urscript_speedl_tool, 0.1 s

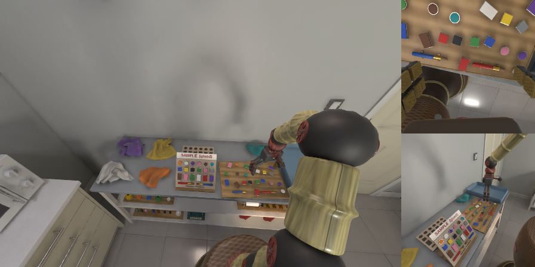R 358 754 479, 0 100 0, 98 0 22, 132. Base. Camera 1743, 0 69 72, 100 0 0

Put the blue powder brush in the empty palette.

speedl(in_tool([-0.011, -0.073, 0.049, 0.03, -0.02, -0.78]), a=5)
rq_move(77)
set_base([0.000, 0.000, 0.00])
